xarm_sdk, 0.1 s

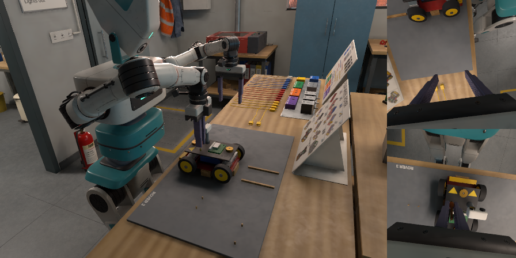R 342 23 136, 0 0 -100, 1 100 0, 15. L 340 380 176, 0 0 -100, -100 1 0, 84. Base. Camera 732 -789 658, -41 79 -46, 90 43 -5
right.set_servo_cartesian([342.2, 22.7, 135.8, 179.9, -0.1, 179.3])
right.set_gripper_position(97)
left.set_servo_cartesian([339.6, 379.6, 176.4, -179.9, 0.0, -90.4])
left.set_gripper_position(559)
base.move(0.0, 0.0, 0.0)

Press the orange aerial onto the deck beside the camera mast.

right.set_servo_cartesian([342.1, 22.7, 130.9, 179.9, -0.1, 179.3])
right.set_gripper_position(0)
left.set_servo_cartesian([339.4, 379.7, 176.3, -179.9, 0.0, -90.4])
